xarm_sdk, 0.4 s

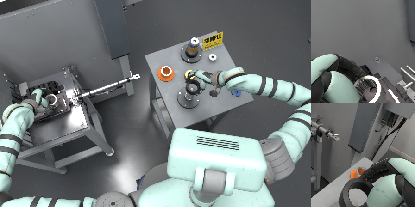R 442 -175 142, -10 42 -90, 97 23 0, 52, tips 12 6 105, 18 69 105, 3 72 106. L 569 375 159, 1 -35 -94, -100 -2 0, 43, tips 13 -9 104, 17 -65 105, 3 -66 105. Base. Camera 107 121 1155, 30 -12 -95, -34 -94 1
right.set_servo_cartesian([441.6, -175.3, 142.1, 179.9, -25.7, 103.1])
right.set_gripper_position(549)
right.move_thumb(12.5, 5.9, 104.8)
right.move_index(18.1, 69.4, 105.4)
right.move_middle(3.0, 71.7, 105.6)
left.set_servo_cartesian([569.1, 375.0, 159.1, -179.9, -20.3, -88.8])
left.set_gripper_position(458)
left.move_thumb(12.9, -9.3, 104.3)
left.move_index(17.4, -64.8, 105.3)
left.move_middle(3.2, -65.9, 105.2)
base.move(0.0, 0.0, 0.0)

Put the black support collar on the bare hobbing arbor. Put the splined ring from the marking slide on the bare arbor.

right.set_servo_cartesian([443.0, -173.6, 136.2, 180.0, -22.8, 103.1])
right.set_gripper_position(391)
right.move_thumb(14.0, 26.8, 102.5)
right.move_index(16.8, 56.3, 104.6)
right.move_middle(3.4, 63.4, 104.4)
left.set_servo_cartesian([568.1, 375.3, 159.9, -179.9, -20.3, -88.8])
left.set_gripper_position(303)
left.move_thumb(14.0, -30.6, 100.6)
left.move_index(16.9, -50.2, 102.4)
left.move_middle(3.6, -57.4, 103.3)
base.move(-0.1, 0.0, 0.0)
